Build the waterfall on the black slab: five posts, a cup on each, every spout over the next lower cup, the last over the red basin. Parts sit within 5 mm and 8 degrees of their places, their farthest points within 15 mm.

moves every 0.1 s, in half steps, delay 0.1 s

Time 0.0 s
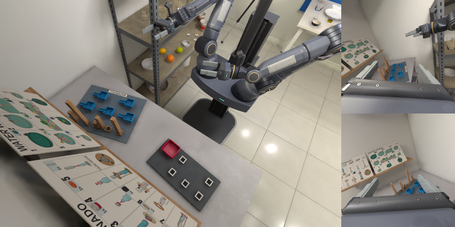C559 R474645453424507436439527575110e583614525 L540653408403507524525539589110e661605401

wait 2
R500500500497500499500
R498500501494502495500
R496500501491502490500
R494502502488504487500
R492502500485504484500e492496496
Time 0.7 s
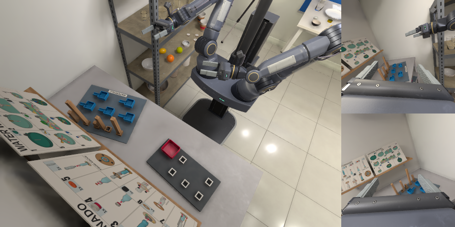C559 R474645453423507436441532574110e583614526 L540653408403507524525539589110e661605401

R489504499479504479500e490494495
R488504502476506476500e487494498
R486504502473508473500e487494498
R484504501470508470500e486494496
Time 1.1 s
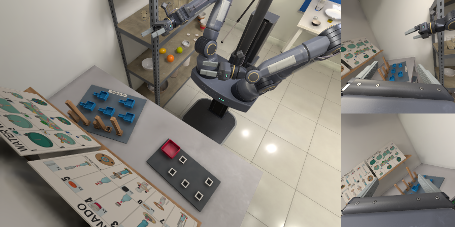C559 R471646453422509438450550570110e581613525 L540653408403507524525539589110e661605401

R484506501465508467500e484494496
R484508501462510464500e482494497
R481508500459512462500e482492495
R480510498456514459500e479492494
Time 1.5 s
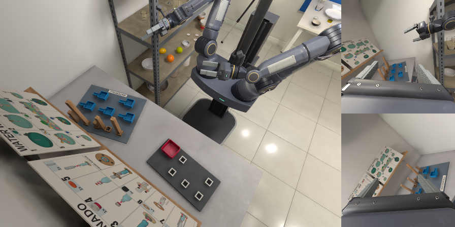C559 R468647453421513440469576557110e577611524 L540653408403507524525539589110e661605401

R480512498452516454500e479492494
R481512500450516453500e477492494
R479514498450518453500e477492493
R478516496447520449500e474490491
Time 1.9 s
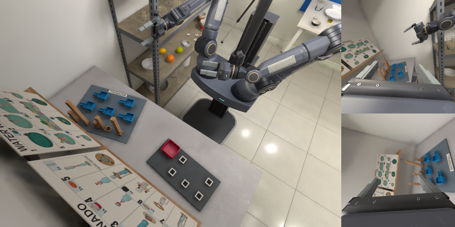C559 R463650453420519443502596529110e573610523 L540653408403507524525539589110e661605401

R481518493444522448500e474492489
R481518493440524447500e474492489
R481520493439524446500e472492490
R483520493439526446500
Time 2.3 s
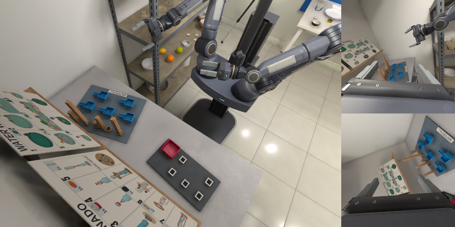C559 R459654452420526446540591485110e567608521 L540654408403507524525539589110e661605401

R484520490437530444500
R486522488436530442500
R485524486436532442500
R487524485438534442500
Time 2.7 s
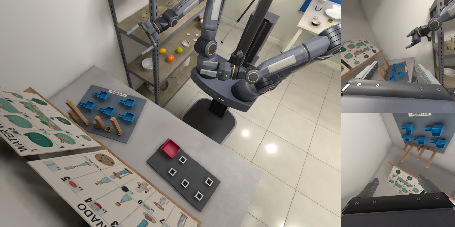C559 R455658449422535448562552441110e561607519 L540654408403507524525539589110e661605401

R489524485440536441500
R492524481438536442500e471496486
R494526481439538444500e469498489
R495526478440540441500e469498487
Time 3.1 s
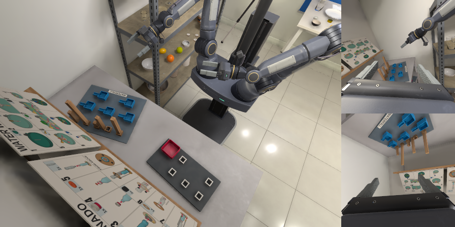C559 R452664446426545450553492415110e555605515 L540654408403507524525539589110e661605401

R497524478442542441500e472496484
R499522475442542442500e472496484
R501524475445544444500e471496482
R502524474447544443500e473498481
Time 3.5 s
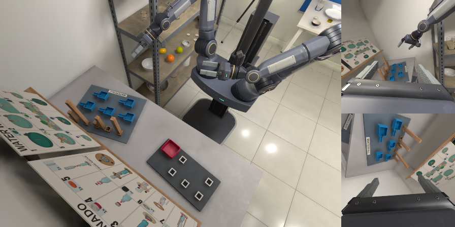C559 R451669441432554450512441420110e549604512 L540653408403507524525539589110e661605401

R504522474449544444500e476500482
R504520474452544446500
R507520475454544447500 L503498501
R507520475457542448500
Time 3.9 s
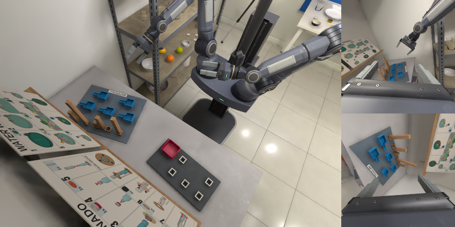C559 R451674435440561449462422451110e543604508 L540654408403507524525539589110e661605401

R509516474460540452500
R509516474464540452500
R509514474467538454500
R509514476470536457500
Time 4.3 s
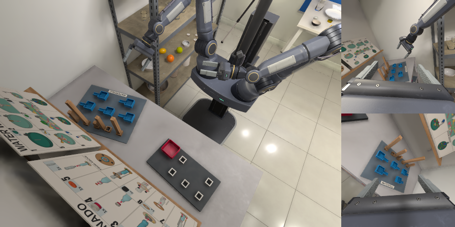C559 R453678430448567447426434490110e539604504 L540653408403507524525539589110e661605401

R510512478471536461500
R510510478474532464500
R511510480477530465500
R509508482480528469500
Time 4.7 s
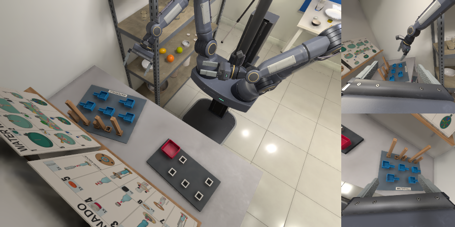C559 R454681425455570445411460522110e535604501 L540653408403507524525539589110e661605401

R509506482482526470500
R508506485485522473500
R507506487487518479500
R507504489488516483500
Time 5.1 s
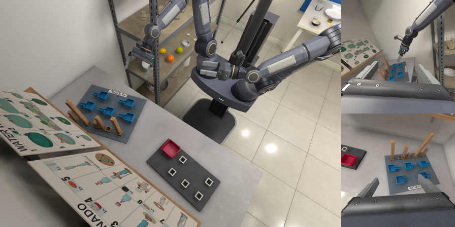C559 R456683421460573444411484543110e532605499 L540654408403507524525539589110e661605401

R508502491491514486500
R506502494494510487500
R503500495495506491500
R501498497
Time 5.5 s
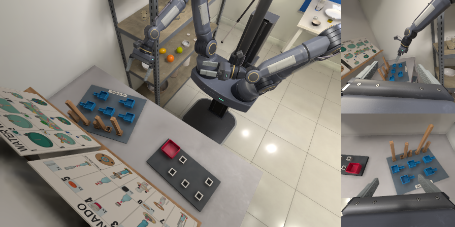C559 R457684419463574443415498552110e531605498 L540654408403507524525539589110e661605401

R502498499500502500500
hold
R503498501500500500500
hold
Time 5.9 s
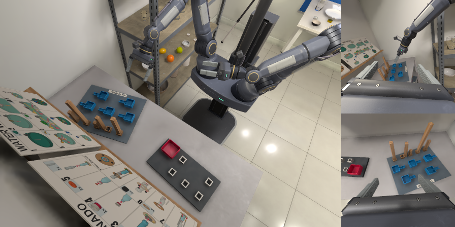C559 R457684419463574443416500554110e531605497 L540654408403507524525539589110e661605401

R503498501
B506495503
B515486508
B527475513
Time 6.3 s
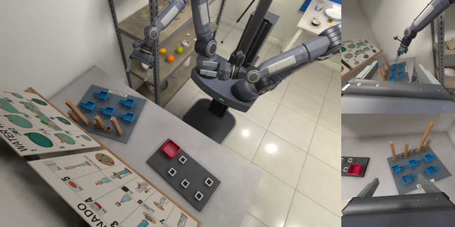C559 R457684418463574443416500554110e530605497 L540653408403507524525539589110e660605401

B535467517
B542461520
B545459521
B544460521
